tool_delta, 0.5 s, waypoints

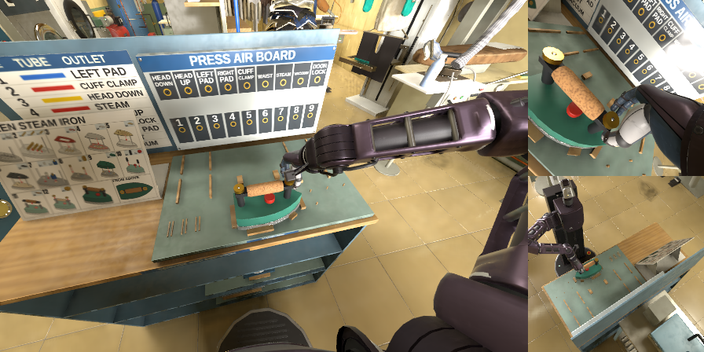R 72 361 322, 0 100 0, -37 0 93, 36, tips 13 15 104, 20 63 105, 5 64 105, -9 34 55, -18 33 50. Base. Head -6 47. Camera 520, 0 73 68, 100 0 0

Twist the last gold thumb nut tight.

R501501500500500463499t501501500i500500499m500500500r500500499l500501499 B500500500
